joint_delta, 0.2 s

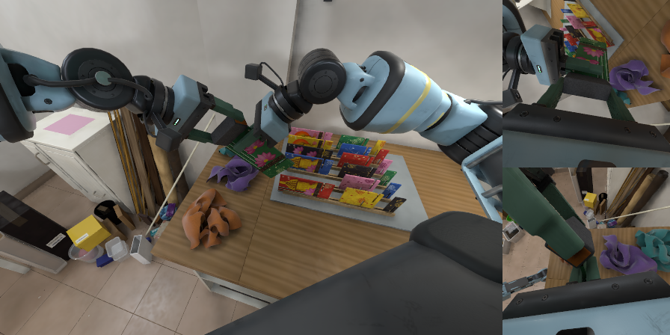R joints 108 52 -70 116 93 -62 -4, 508 -117 230, 27 62 -74, 91 -40 0, 3. L joints 145 20 -115 98 -40 24 -142, 516 -90 278, 13 -79 -60, 27 61 -74, 74. Torso joints 403. Base. Camera 189 -28 508, 64 -23 -73, -34 -94 0

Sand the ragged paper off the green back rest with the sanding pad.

R503501501503501499501497 L458534495508478496468490 B500500500
